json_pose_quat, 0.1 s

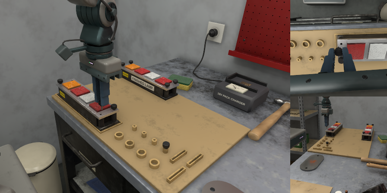R 388 148 111, 1 0 -100, -9 100 0, 16. Base. Camera 109 -321 415, 60 65 -48, 75 -66 5
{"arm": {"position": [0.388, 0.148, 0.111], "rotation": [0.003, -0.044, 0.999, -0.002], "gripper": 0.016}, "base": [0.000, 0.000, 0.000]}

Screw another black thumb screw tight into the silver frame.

{"arm": {"position": [0.386, 0.152, 0.102], "rotation": [0.000, -0.086, 0.996, -0.003], "gripper": 0.006}}
